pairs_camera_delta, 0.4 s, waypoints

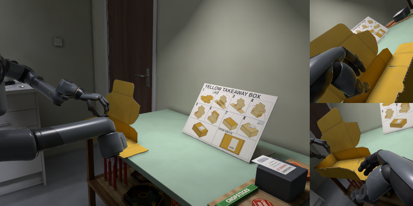R -195 163 970, -63 30 71, 71 -15 69, 50, tips 17 13 124, 27 80 125, 6 80 125, -16 80 121. L -272 52 1220, 41 88 23, -91 41 5, 26, tips 17 -25 123, 25 -67 124, 6 -68 125, -15 -69 121. Base. Camera 1261, 2 -97 -23

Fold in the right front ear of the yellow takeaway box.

R: position x=-1 y=+1 z=+0 grip=-1 thumb thumb_x=+0 thumb_y=+0 thumb_z=+0 index index_x=+0 index_y=+0 index_z=+0 middle middle_x=+0 middle_y=-1 middle_z=+0 ring ring_x=+0 ring_y=-1 ring_z=+0 | L: position x=+9 y=+41 z=+0 rotation rx=-3.8 ry=-14.5 rz=+26.2 grip=+1 thumb thumb_x=+0 thumb_y=+0 thumb_z=+0 index index_x=+0 index_y=+0 index_z=+0 | base forward=+0 left=+0 turn_left=+0.1
